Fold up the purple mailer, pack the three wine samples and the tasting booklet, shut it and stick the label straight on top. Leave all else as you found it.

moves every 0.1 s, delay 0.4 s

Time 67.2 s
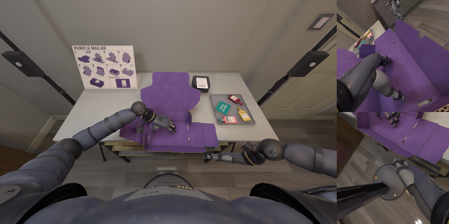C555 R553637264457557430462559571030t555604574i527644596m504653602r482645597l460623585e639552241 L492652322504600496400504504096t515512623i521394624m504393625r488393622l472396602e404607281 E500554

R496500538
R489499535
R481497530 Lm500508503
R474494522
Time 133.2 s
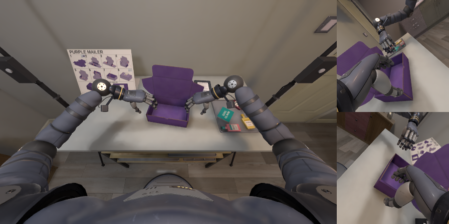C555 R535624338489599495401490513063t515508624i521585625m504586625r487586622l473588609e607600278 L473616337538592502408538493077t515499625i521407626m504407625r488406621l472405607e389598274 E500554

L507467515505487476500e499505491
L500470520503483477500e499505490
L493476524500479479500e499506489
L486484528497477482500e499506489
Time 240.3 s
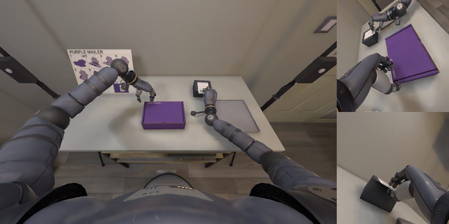C555 R560635387507550586504413550007t515535624i521557626m504557625r488555621l472559609e600612269 L466623358488599492403486478047t515484625i521422625m504422625r488422622l472419609e400582298 E500554

Rt501507497i500495498r500498499l500496500
Rt501511496i500493497m500497498
Rt501513495i500492497
Rt501512496i499492497
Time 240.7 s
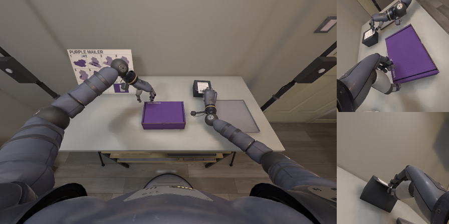C555 R560635387507550586504413550001t515537625i521553626m504553626r488551622l472553609e600612269 L466623358488599492403486478047t515484625i521422625m504422625r488422622l472419609e400582298 E500554

Rr500498499
Rm500496498
hold
R500500500
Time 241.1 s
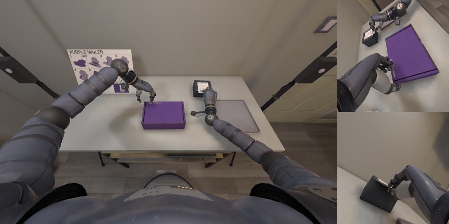C555 R560635387507550586504413550000t515539624i521552626m504553625r488551622l472549609e600612269 L466623358488599492403486478047t515484625i521422625m504422625r488422622l472419609e400582298 E500554

R500494498
R500485496
R500474493
R499464490e516489496
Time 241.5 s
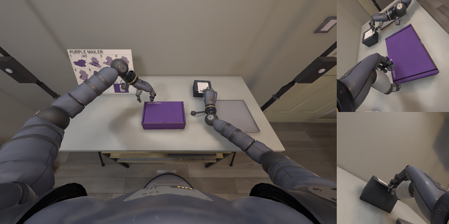C555 R560635387507550587504413550000t515539624i521552626m504553625r487551622l472549609e600612269 L466623358488599492403486478047t515484625i521422625m504422625r488422622l472419609e400582298 E500554

R497459489e516487498
R492461489500499500500e513489499
R483469485500499499500
R474478479500498499500
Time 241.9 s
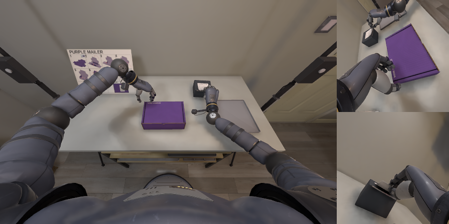C555 R560627385507550586504413550000t515541624i521552626m504552625r488549621l472549609e602611267 L466623358488599492403486478047t515484625i521422625m504422625r488422622l472419609e400582298 E500554

R464487474500497499500
R457494471500497498500e489510499
R454497470500497498500e484513500
R453498470500496498500e481515500
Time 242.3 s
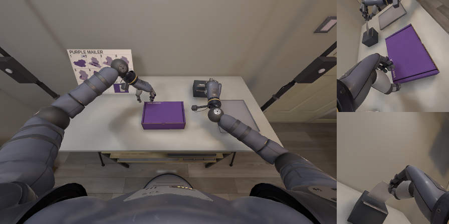C555 R555613379506550586502413550000t515541624i521552626m504552625r488549621l472549609e608606267 L466623358488599492403486478047t515484625i521422625m504422625r488422622l472419609e400582298 E500554

R453498470500496498500e478516500
R453498469500497498500t501508497e475516500
R453497469500497498500e473516500
R453498470500496498500e471516499
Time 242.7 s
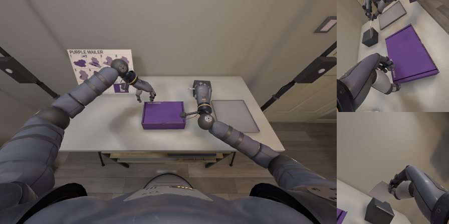C555 R537610367503550586498414550000t515541624i521552626m504552625r488549621l472549609e603611266 L466623358488599492403486478047t515484625i521422625m504422625r488422622l472419609e400582298 E500554

R454499471500496498500e470515498
R457501472501497498500e469514497
R464508478e473512496
R472515484501499499500
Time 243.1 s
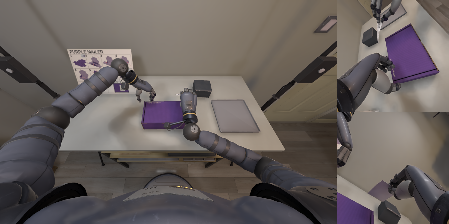C555 R516609353501550586493414550000t515541624i521552626m504552625r488549621l472549609e593617266 L466623358488599492403486478047t515484625i521422625m504422625r488422622l472419609e400582298 E500554

R484512492501499500500
R494505497
hold
hold
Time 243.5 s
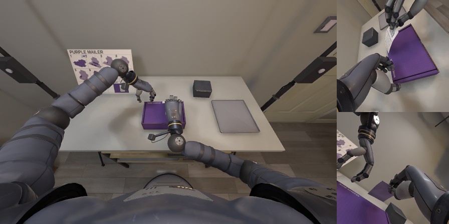C555 R499611343499549587489414549000t515540624i521551626m504552625r488549621l472549609e580624265 L466623358488599492403486478047t515484625i521422625m504422625r488422622l472419609e400582298 E500554

R501506499500501502500
R501513496500503504500
R500519492500503504500
R500522490
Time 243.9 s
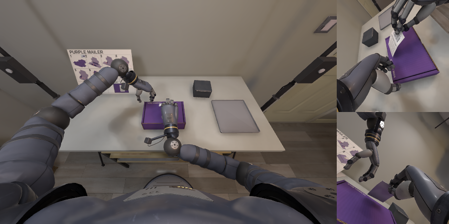C555 R496613341498549587489413548000t515540624i521551626m504552625r488549621l472549609e577625263 L466623358488599492403486478047t515484625i521422625m504422625r488422622l472419609e400582298 E500554

R501522491499500501500
R501521493498500500500
R500519494497500500500
R500517496496500500500e501500498
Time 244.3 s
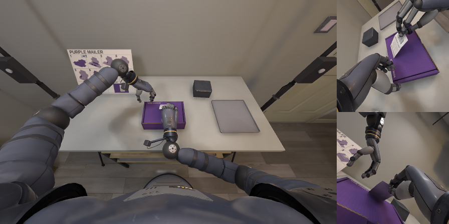C555 R496619339499549587494413548000t515540624i521551626m504552625r488549621l472549609e576626260 L466623358488599492403486478047t515484625i521422625m504422625r488422622l472419609e400582298 E500554

R500510498497500500500
hold
Rt500508498i500492497
hold
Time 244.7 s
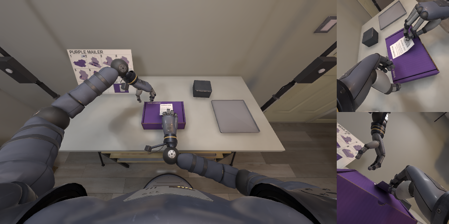C555 R497628336499551586495414551000t515540624i521551626m504552625r488549621l472549609e576627256 L466623358488599492403486478047t515484625i521422625m504422625r488422622l472419609e400582298 E500554

hold
hold
R500500500496500500500 L522504492
R500501500493500500500 L543508484e516505508
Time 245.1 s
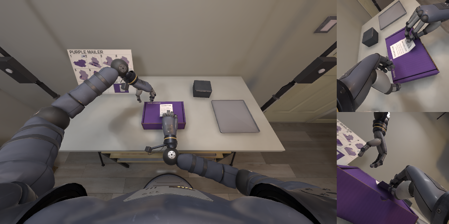C555 R497630335499553585495415553000t515540624i521551626m504552625r488549621l472549609e576627256 L466623358488599492403486478047t515484625i521422625m504422625r488422622l472419609e400582298 E500554

R501501500492500500500 L552510481
R501501500491500500500 L547509483
R500501500491500500500 L532512487
R499501500492500500500 L516513493
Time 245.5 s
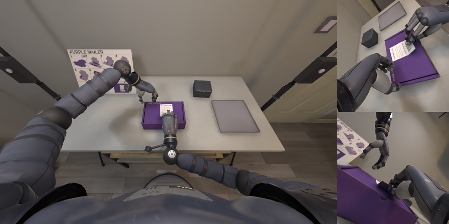C555 R497630335499556583495417556000t515540624i522551626m504552625r488549621l472549609e577627256 L472624355488599492403487478047t515484625i521422625m504422625r488422622l472419609e401582298 E500554

R499501500495500499500 L505515497
L501514499
L499509500
hold
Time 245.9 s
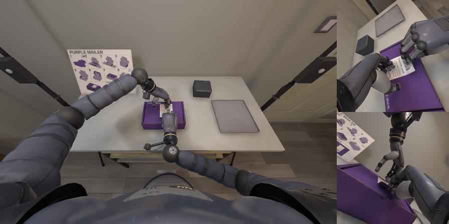C555 R497631335499566575495425566000t515540624i522551626m504552625r487550621l472549609e575628256 L488629349488599492403486478047t515484625i521422625m504422625r488422622l472419609e409586301 E500554

Li500498501m500497502
Li500497501
Lm500496502
Lm500495502
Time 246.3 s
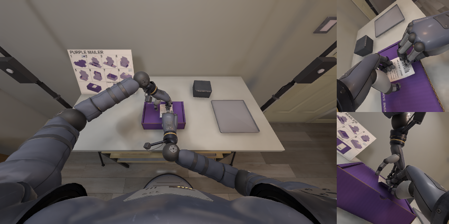C555 R497631335499568573494427568000t515540624i522551626m504552625r487549621l472549609e575628257 L490632349489599493403488478045t515484625i521424625m504425624r488422622l472419609e410588301 E500554

Rt500507497i499494497m501498499 Li500496501
R500499501t500502499i500498499m500499500 Lm500494502
R500497500t500499500i500501500m500501500r500501500l500501500 Li501495501
R500495500t500498500i500502500m499502500r500503500l500503500 Lm500493502
R500495499t500497500i500504500m500504500r500504500l500504500
R500495497t500496500i500505500m500505500r500505500l500505500 Li500495501
R500495494t500489499i500513500m500512500r500514500l499515500 Li500494501m500493503
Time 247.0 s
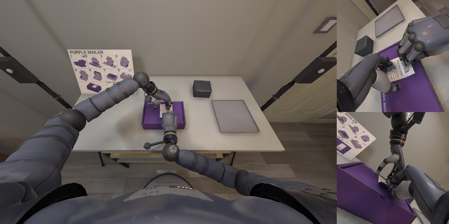C555 R497631336499568573494427568000t515539624i522551625m504552625r488549621l472549609e575628257 L490632349490599493403488478045t515484625i521424625m504424625r488422622l472419609e410588301 E500554

R500495492t500488499i500512500m500511500l500512500 Lm499492503
R499495491t500489498r500510501
R499496491i499503500m500503501r500505501l501506500 Li499495500
R499496492
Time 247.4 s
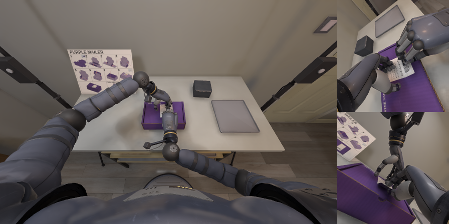C555 R497630335499568573494427568006t515534625i522555625m504555625r488553621l473553609e575628257 L490632349490599493403488478045t515484625i522424625m505424625r488422622l472419609e410588301 E500554

R499497494r500501500 Li498497500
Rt500499500 Lm498492502
Rt499501500 Li499499500
hold
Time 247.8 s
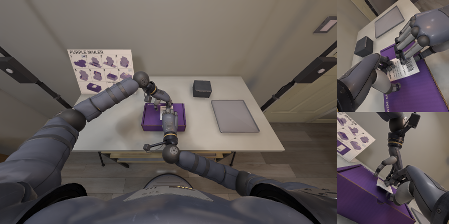C555 R497628333500568573494427568029t515523624i521567625m504566625r487566622l473566609e575628255 L490631349490599493403489479047t515484625i522421626m505423625r488422622l472419609e410588301 E500554

R500499500498500500500t500504501
R500501503493500500500t500504501 Li500501500
R500502505487500501500t500504501 Li500502500
R500502505484500501500e492500509
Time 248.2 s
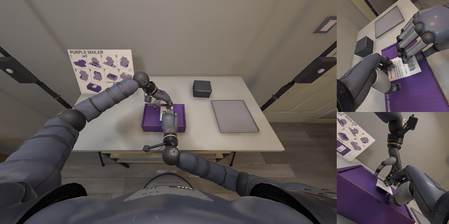C555 R497628331499568573494427568030t515522623i521566625m504566626r487567622l473569609e575628255 L490631349490599493403489479048t515484625i521420626m504422625r488422622l472419609e410588301 E500554

R500502505484500500500t500501500 Li500503500
R500502503484500500500
R500502501484500500500 Li500504500
R500502499484500500500 Lm499493502
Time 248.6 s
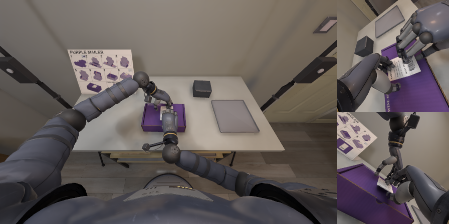C555 R497628331499575566494434575026t515526624i521566625m504566626r487567622l473569609e573629255 L490631349490599493403489478048t515484625i520419626m504422625r488422622l472419609e410588301 E500554

R499502498485500501500
R500502498491500500500 Li501503499
hold
Li501501500
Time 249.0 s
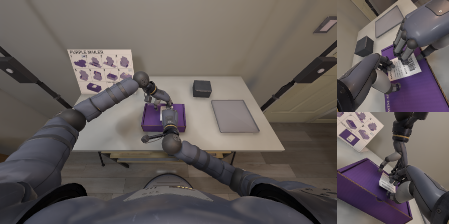C555 R497629331499588547494453588025t515527624i521566625m504566626r487567622l473569609e569628259 L490631349490599493403489478048t515484625i520420626m504422625r488422622l472419609e410588301 E500554

R500501502 Li500498500
hold
hold
R500501503
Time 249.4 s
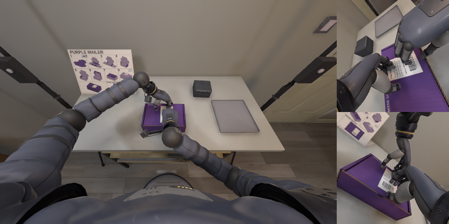C555 R497630329498594534494466594025t515527624i521566625m504566626r487567622l473569609e566629260 L490631349490599493403489478046t515484625i521425625m504422625r488422622l472419609e410588301 E500554

hold
R499501503
hold
R500501502 Lm499494503
hold
R499500494503499501500
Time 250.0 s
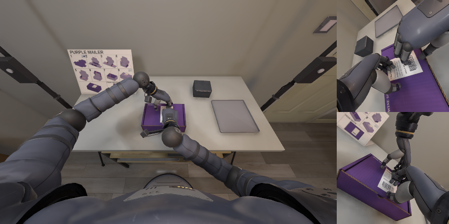C555 R497630330499594535494465594025t515527624i521566625m504566626r487567622l473569609e565629261 L490631349490599493403488478047t515484625i521423625m504422625r488422622l472419609e410588301 E500554

R496497481511496501500e516502485 L497508502
R495499469517494502500e524502476 L497508502499501503500
R495504463519495502500e526501469 L498507502499502503500
R497513467518496502500e525500469
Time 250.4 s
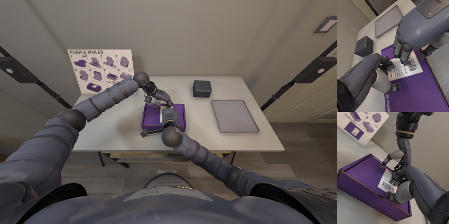C555 R496630330498594535494465593025t515527624i521566625m504566626r487567622l473569609e565628261 L490631349490599493403488478047t515484625i521423625m504422625r488422622l472419609e410588301 E500554

R498524478518498503500e522498475 L497506502498501502500
R498531492516498503500e516497486 L497506500498501501500
R499531504513499502500e509497497 L497506495
R500523509508499501500 L498506488499501502500m500493502
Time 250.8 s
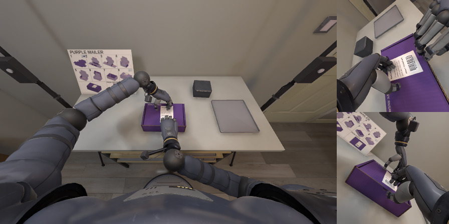C555 R494630317493582556489443582025t515527624i521566625m504566626r487567622l473569609e574629251 L490631350489599494403488480046t515484625i521423625m504423625r488422622l472419609e411588302 E500554

R500511506 L498506480m501493502
R501503502500500500500 L498506475
Rm501501500 L497506475498500501500m502495502
L497506476
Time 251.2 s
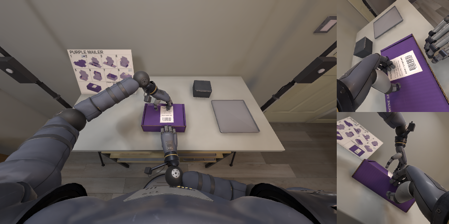C555 R494641315489568573490427567025t515527624i521566625m504566626r487567622l473569609e581628244 L490631348489599494403488481047t515484625i521423625m503422626r488422622l472419609e410588301 E500554

L498506475m502498501
L498502477m502499501
L497495482
R500497499495500499500t500492500i500509500m500509500r500509500l499509500 L492487490499500500500t500508500i500492501m501492500r500492500l501495500
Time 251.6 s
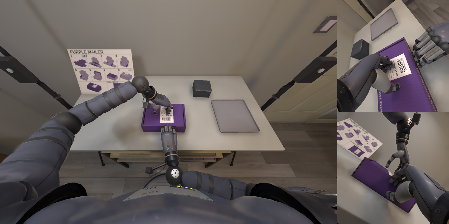C555 R494642315489566574490425565025t515527624i521566625m504567625r487567622l473569609e581628245 L490631339489599494403488481049t515484625i521423625m503419626r488422622l472419609e406589298 E500554

R500487493488501498500t500483500i500517500m500514500r500512500l499517500 L484479497500499497500m500495499
R504479492483502497500t500483500i500517500m500519500r500517500l500517500 L471479500502498494500m499498498
R509475496483502496500m500511500 L458484500504497491500l500498500
R512475500484503496500 L450488501504496489500l499498500
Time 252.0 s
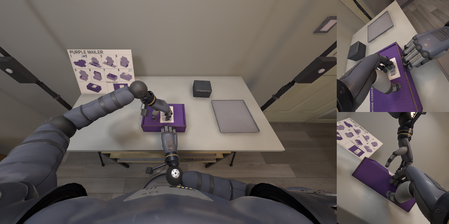C555 R494642315489567573490426566026t515526624i521567625m504568625r487568622l473569609e581628245 L489630330488599493403487482049t515484625i521422625m505417627r488422622l472419609e402590295 E500554

R513474503484503496500e485503513 L449489502504496489500l499498500e456484457
R514474505484503496500e481502519 L450489502504496489500
R515474505485503495500e477502521 L450489502504496489500
R515474505485504495500e472501523 L461492502504497492500
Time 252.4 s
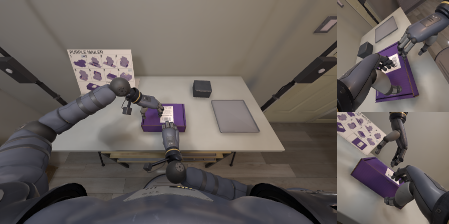C555 R497634312494582556489443582061t515509625i521584625m504586625r487585622l473588610e579629243 L475622330498600497403498478062t515492625i521415626m504414625r488414622l473413609e390587287 E500554

R515474504484504496500e469499526 L481497501502498496500
R511480503488502497500
R506491502494501498500
L501500500
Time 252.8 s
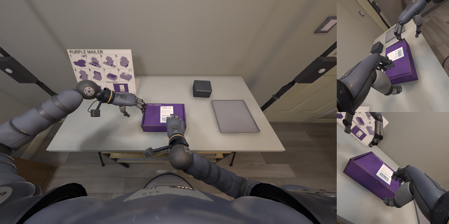C555 R503623313502593536490465593062t515508624i521585625m504586625r487586622l473588610e572630250 L455617331515599504405515472063t515492625i521415626m504414625r488414622l472412609e373579268 E500554

hold
hold
hold
hold
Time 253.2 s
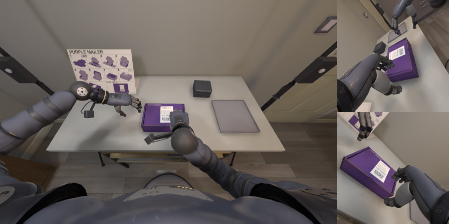C555 R507617314506597522492479597062t515508624i521585625m504586625r487586622l473588610e562629258 L452617331517598505406518472063t515492625i521415626m504414625r488414622l472412609e371577263 E500554

R501500500
R501499499
hold
hold
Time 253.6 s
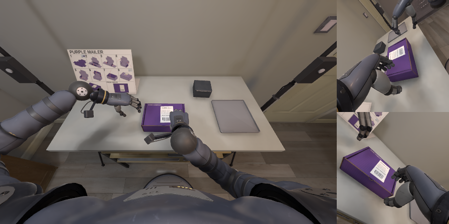C555 R507617314506597522492478597062t515508624i521585625m504586625r487586622l473588610e562629258 L452617332517598505406517472063t515492625i521415626m504414625r488414622l472412609e371577264 E500554

hold
hold
hold
hold
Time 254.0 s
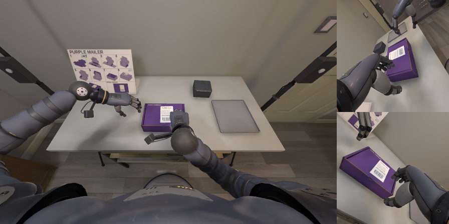C555 R507617314506597522492478597062t515508624i521585625m504586625r487586622l473588610e562629258 L452617332517598505406517472063t515492625i521415626m504414625r488414622l472412609e371577264 E500554

hold
hold
hold
hold
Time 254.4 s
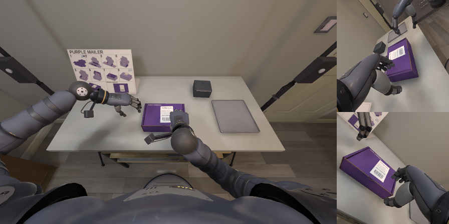C555 R507617314506597522492478597062t515508624i521585625m504586625r487586622l473588610e562629258 L452617332517598505406517472063t515492625i521415626m504414625r488414622l472412609e371577264 E500554

hold
hold
hold
hold
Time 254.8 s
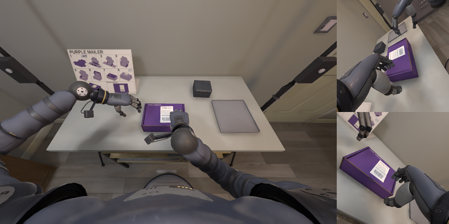C555 R507617314506597522492478597062t515508624i521585625m504586625r487586622l473588610e562629258 L452617332517598505406517472063t515492625i521415626m504414625r488414622l472412609e371577264 E500554

done
